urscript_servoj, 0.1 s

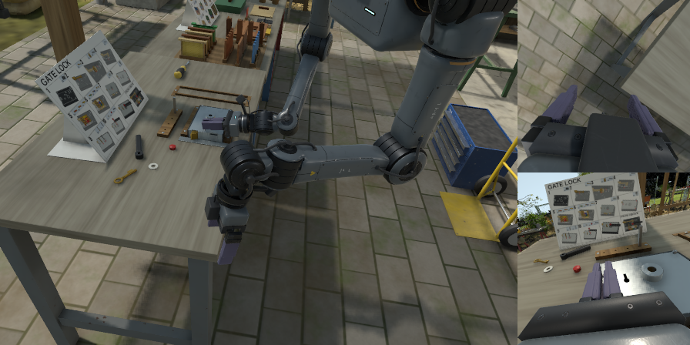R joints -15 21 -48 74 71 -1 -139, 358 -322 63, 89 -41 -18, -42 -91 0, 8. L joints -5 0 1 106 2 -91 -3, 440 253 143, 18 0 -98, 0 -100 0, 94. Torso joints 665. Base. Camera 566 738 761, -29 -71 -64, -95 30 10
servoj([-0.2606, 0.3697, -0.8378, 1.2846, 1.2406, -0.0091, -2.4229]) # right
rq_move(233) # right
servoj([-0.0808, -0.0050, 0.0138, 1.8531, 0.0385, -1.5961, -0.0525]) # left
rq_move(0) # left
set_torso([0.665])
set_base([0.000, 0.000, 0.0000])

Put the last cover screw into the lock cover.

servoj([-0.2604, 0.3676, -0.8372, 1.2763, 1.2405, -0.0052, -2.4170]) # right
rq_move(255) # right
